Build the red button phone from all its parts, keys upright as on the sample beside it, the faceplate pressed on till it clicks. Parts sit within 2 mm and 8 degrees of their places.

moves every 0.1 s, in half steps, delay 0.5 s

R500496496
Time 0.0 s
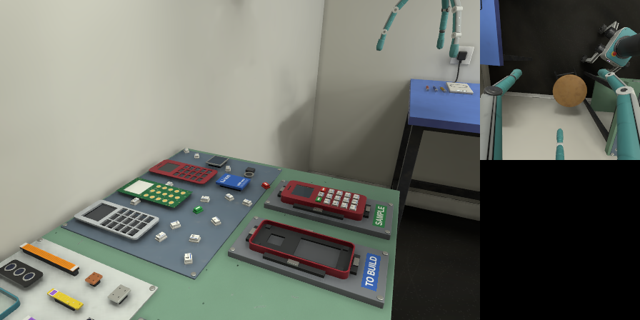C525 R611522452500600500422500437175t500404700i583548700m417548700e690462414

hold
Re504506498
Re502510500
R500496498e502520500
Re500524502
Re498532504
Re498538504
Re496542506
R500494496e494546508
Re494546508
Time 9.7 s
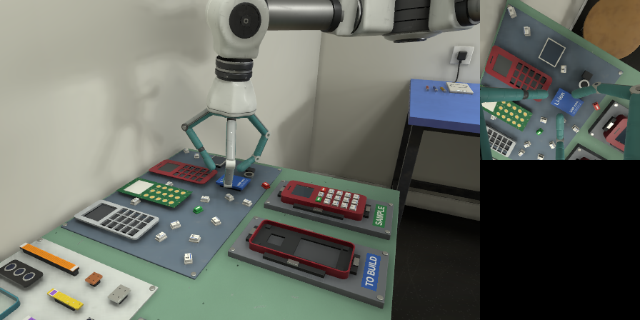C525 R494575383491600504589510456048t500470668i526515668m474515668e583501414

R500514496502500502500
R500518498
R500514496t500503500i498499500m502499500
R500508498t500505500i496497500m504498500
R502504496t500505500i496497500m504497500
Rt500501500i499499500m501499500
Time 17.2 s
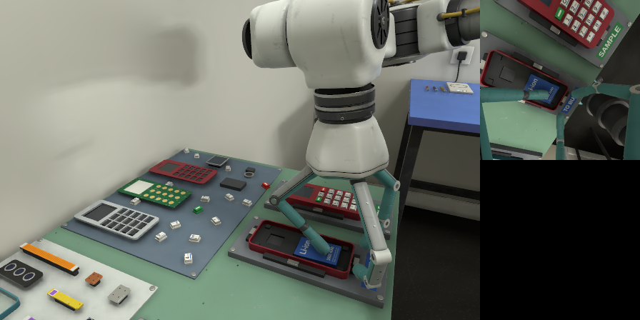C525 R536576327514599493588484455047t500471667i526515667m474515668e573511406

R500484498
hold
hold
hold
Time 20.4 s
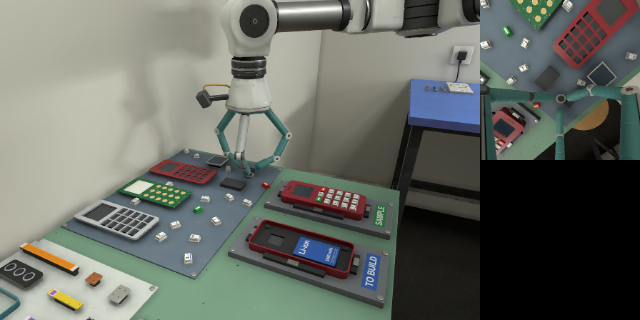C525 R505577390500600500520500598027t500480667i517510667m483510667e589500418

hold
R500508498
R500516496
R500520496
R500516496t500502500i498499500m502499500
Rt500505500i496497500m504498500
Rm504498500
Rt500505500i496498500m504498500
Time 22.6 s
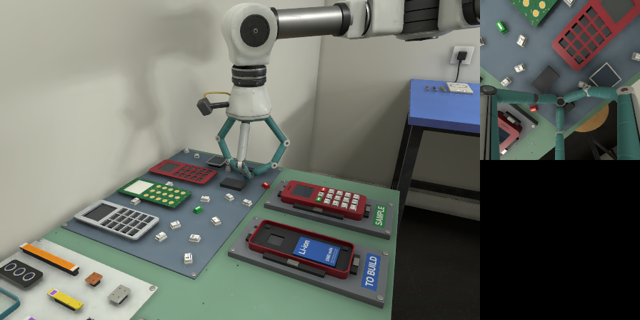C525 R505580390500600500520500598014t500488667i513507667m487507667e589501418

R521468351518458503500
R524472337520454503500
R528480332522452501500
R528488334522452499500
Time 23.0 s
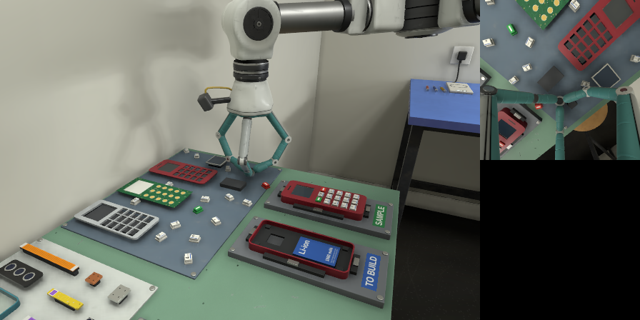C525 R506576386499600502516498599013t500488667i512507667m488507667e589499418

R525498351520456499500
R520506375518464497500
R516514411512474497500
R509516443508484500500
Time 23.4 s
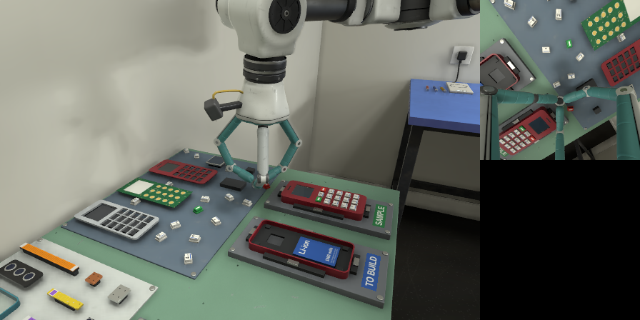C525 R509572363496599512493488599013t500488667i512507667m488507667e579495413

R507512470
R503506486
hold
hold
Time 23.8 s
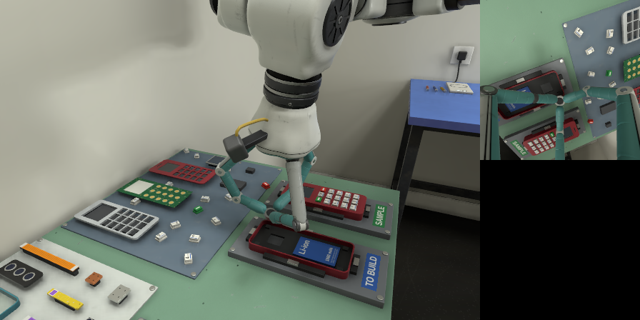C525 R512572343493598521472478593013t500488667i512507667m488507667e564493403

hold
hold
hold
hold
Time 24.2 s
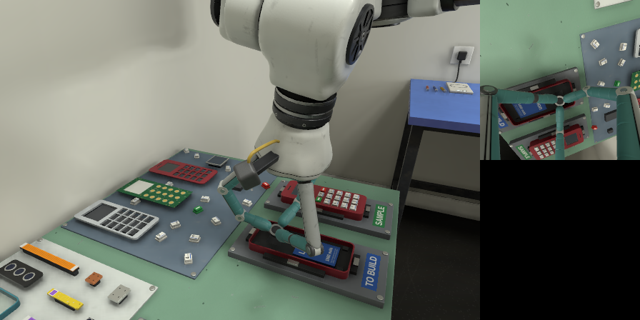C525 R513574340493597522469477592013t500488667i512507667m488507667e562494400

hold
R498508500494500498500
R498516502490500496500
R498520502490500496500t500501499
R500516500
R502510494
R502504492
R502502492
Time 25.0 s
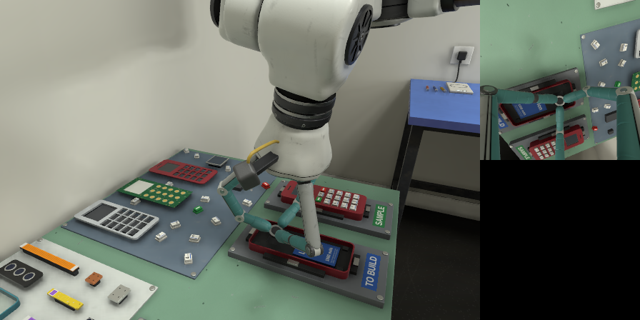C525 R513575340493598520469479593013t500488667i512507667m488507667e563495401

hold
hold
Rt500499500i501500500m499500500
Rt500498501i501501500m499501500
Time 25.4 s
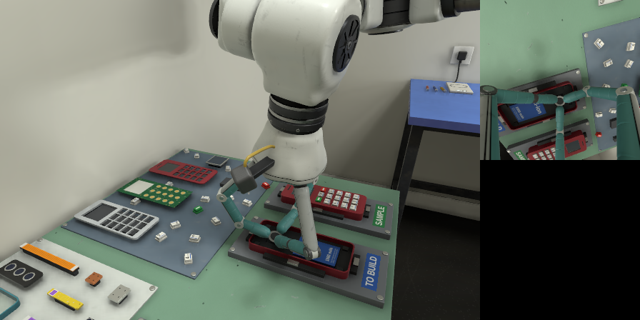C525 R513577340494598517468482593013t500488667i512507667m488507667e564497402

Rt500497501i502501500m498501500
Rt500496501
hold
Rt500497501
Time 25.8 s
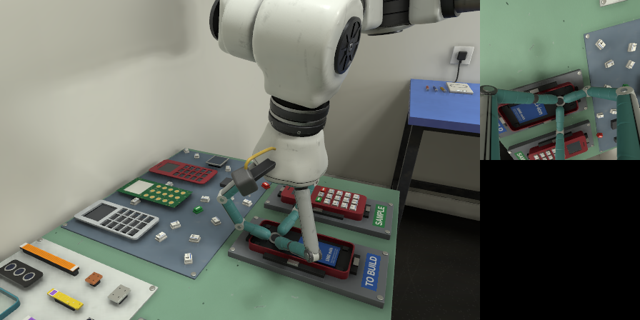C525 R513577339494598517468482593013t500489666i512507667m488507667e564497402

Rt500497501
hold
Rt500497501
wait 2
R500490498
R500480498t500495501i503502500m498501500
R500464498498506500500t500488501i508505500m493504500
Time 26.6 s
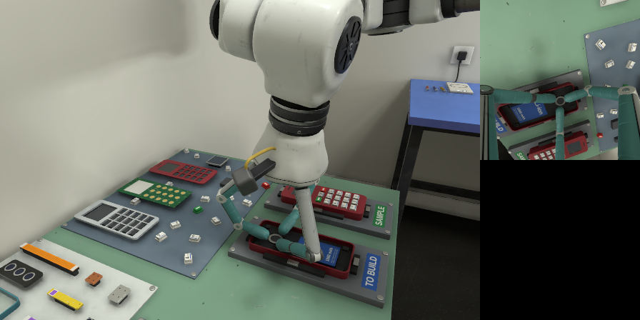C525 R513577339494598517468482593019t500484666i514508667m486508667e564497402

R496448502496516500500t500486502i512507502m488507502
R487418513490536502500t500485517i513508516m487508516
R473392529486558503500t500483531i515509531m485509532
R450384550482574503500t500488525i513507526m487508526
R429396571480582501500t500494511i510506513m489506513
R408430586480582501500t500495503
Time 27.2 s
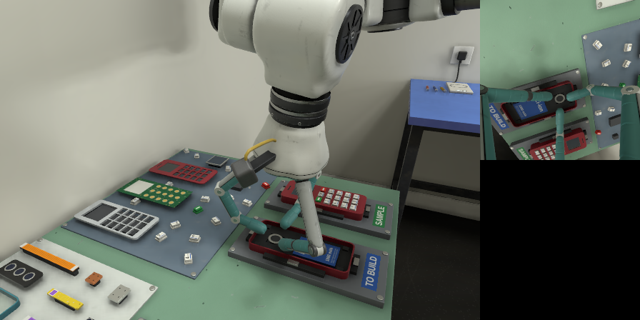C525 R513573339494599516471483594039t500472668i522513668m479512667e564495402

R392462595482576499500t500496501
R384498596488562499500
R380524590492544498500
R380550582496526500500
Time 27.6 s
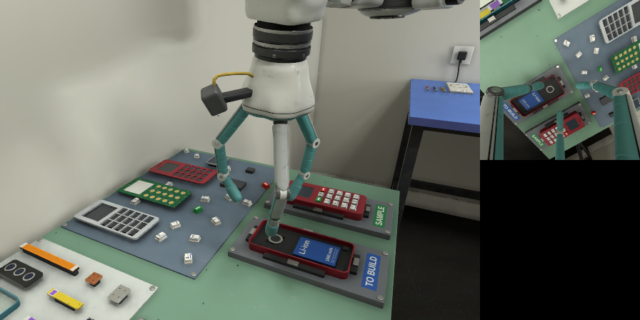C525 R507557345497600509504491600079t500455698i540523699m460523699e567490405

R383564574
R399568561
R416562548
R439548533
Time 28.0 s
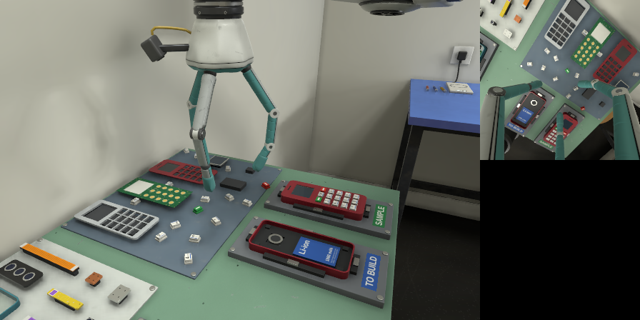C525 R490554360501600501539499592086t500451699i542525699m457525699e566490404

R459534520
R476520509
hold
hold
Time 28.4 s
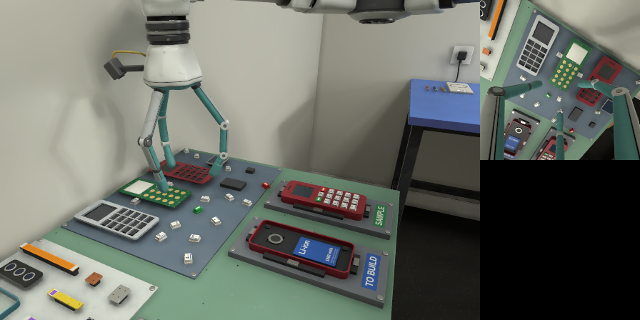C525 R474564370501600499544500590086t500451699i543525699m457525699e559493397

hold
hold
hold
hold
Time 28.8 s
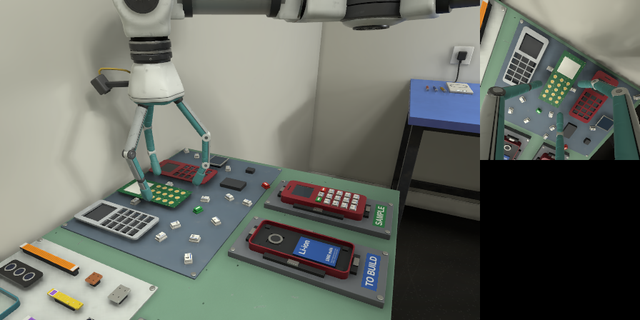C525 R469568373501600500544500590086t500451699i543525699m457525699e556495393

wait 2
R502508498
R502518500
R502524500
R500520500t500503500i498498500m503499500
R500512496t500505500i496497500m504497500
R500506494t500505500i496497500m504497500
Rt500504499i496498499m504497499
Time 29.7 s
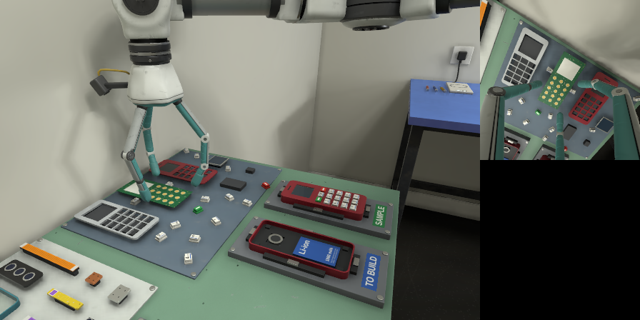C525 R469569373500600500544500590086t500451699i543525699m457525699e556495393

Rt500504500i495497500m505497500
Rt500506500i493496500m507496500
Rt500504500i496497500m504497500
Rt500508498i495495500m505495500
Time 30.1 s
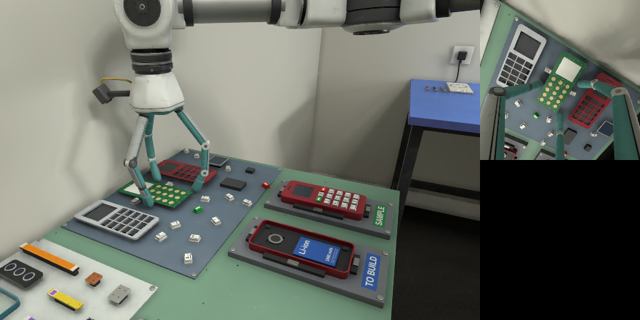C525 R469572374500600500544500590078t500455699i539523699m461522699e556497393

hold
Rt500507498i497494499m504494499
Rt500506499i498495499m502495499
Rt500505500i500496500m500496500
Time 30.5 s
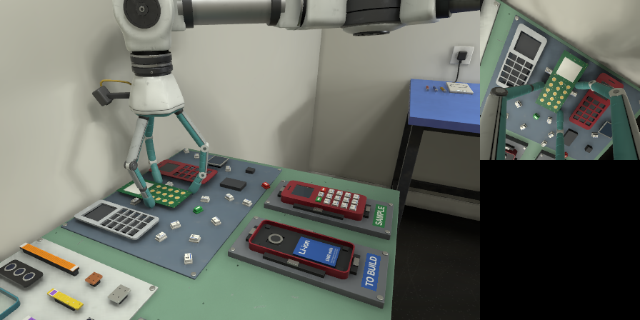C525 R469572373500600500544500590071t500457699i535522699m465522699e556497393

Rt500504499i501497500m499497500
Ri501498500
Rm500498500
Rt500504500m500498500
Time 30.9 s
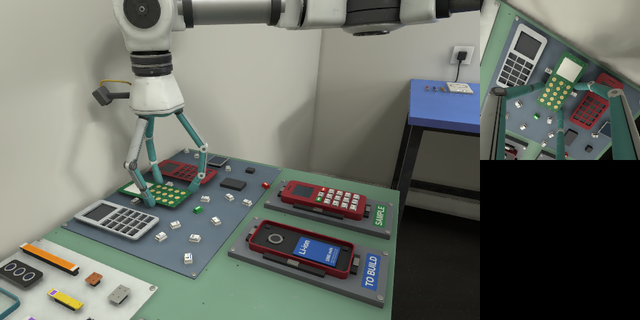C525 R469573373500600500544500590070t500457698i535521699m465521699e556497393

R500492498t500503500i499499500m501499500
R502484496
R513474487i500499500m500499500
R533468476500500498500i500498500m500498500
R570466453500500496500
R605464429500500494500
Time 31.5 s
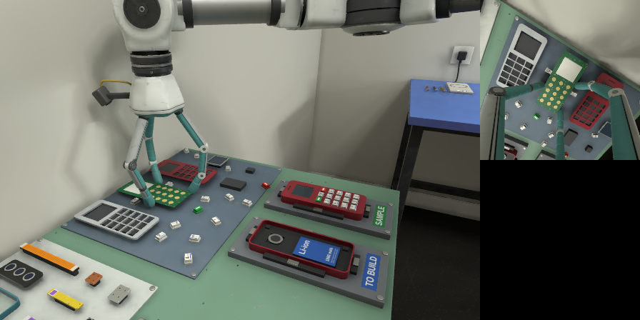C525 R469572373500600500544500590072t500456698i536521699m464521699e556497393

R632466412502500492500
R646470405500500490500
R649476401499500488500m500498500
R651482401499500488500e535516528
